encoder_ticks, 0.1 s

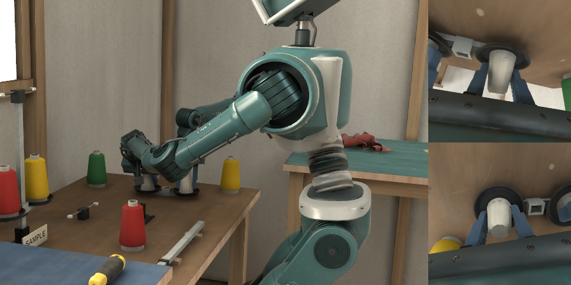R joints 58 48 -80 114 -114 85 -39, 384 -182 39, 0 1 -100, 97 25 0, 39. L joints 52 -2 -64 59 72 -55 138, 507 -170 42, 6 -69 -72, 100 9 -1, 38. Torso joints 354. Base. Camera -166 1551 550, 25 -95 -20, -96 -27 4
2713,2596,1140,3345,747,3020,1599,39,2642,2026,1323,2721,2870,1424,3618,38,354,0,0,2048

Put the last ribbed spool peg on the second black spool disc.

2692,2589,1167,3338,743,3034,1924,29,2641,2026,1321,2723,2866,1426,3625,1,354,0,0,2048
